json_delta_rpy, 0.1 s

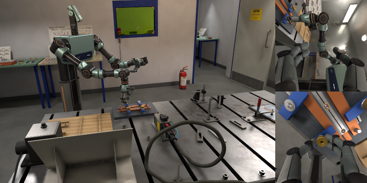R 632 -116 68, 0 0 -100, 1 -100 0, 20, tips 0 -19 145, 12 18 146, -12 19 147. L 546 145 295, -6 -100 -4, -7 -3 100, 64, tips 0 41 146, 12 -40 147, -12 -40 147. Base. Camera 1455 -1427 707, -45 83 -34, 88 47 -4

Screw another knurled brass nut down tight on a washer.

{"right": {"position": {"x": 0.9, "y": 0.2, "z": -0.1}, "rotation": {"roll": 0.1, "pitch": -0.2, "yaw": -9.4}, "grip": 0.03}}
